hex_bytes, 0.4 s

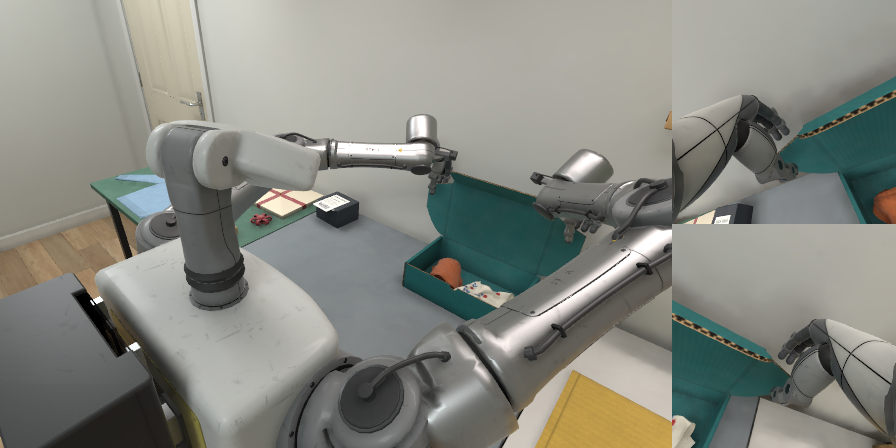R 575 479 785, 11 99 8, 77 -14 62, 47, tips 13 20 134, 25 82 136, 7 83 135, -11 83 132. L 307 480 1040, 8 99 11, -57 14 -81, 48, tips 13 -19 134, 25 -83 136, 6 -83 136, -11 -83 131. Base. Camera 724, 0 51 86, 100 -1 0

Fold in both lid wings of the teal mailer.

7FA7EC8BB800800800AE980F84480080079C8007FF7AD8008017A18017FC80D8B8800800800A7480C7BF7FE8008577FB7FF854800801852800800800800
